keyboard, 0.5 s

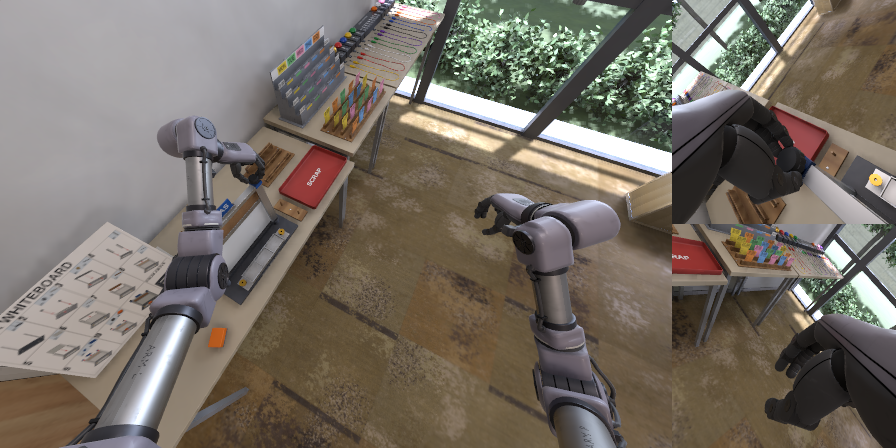R 399 538 278, 0 100 0, 0 0 100, 33, tips 15 23 124, 23 70 125, 5 71 125, -11 40 66, -27 37 59. L -264 566 455, -1 100 0, -82 -1 -57, 27, tips 15 -26 124, 22 -68 125, 5 -66 125, -12 -42 56, -28 -40 51. Base. Head 0 63. Camera 885, 0 89 45, 100 0 0

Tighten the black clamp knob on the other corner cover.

L> d1 q18 z3 thumb 0 14 3 index 0 -7 1 middle 0 -6 1
